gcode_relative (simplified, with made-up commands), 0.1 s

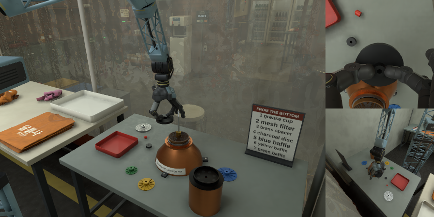R 622 -444 156, 1 -1 -100, 69 -72 2, 16, tips 0 -21 157, 30 95 177, 0 18 159, -30 95 176. Camera -402 -689 693, 88 22 -42, 22 -97 -3

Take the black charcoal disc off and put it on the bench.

G91 G1 X7.8 Y5.9 Z-22.2 A0.0 B0.0 C0.0 S0.9
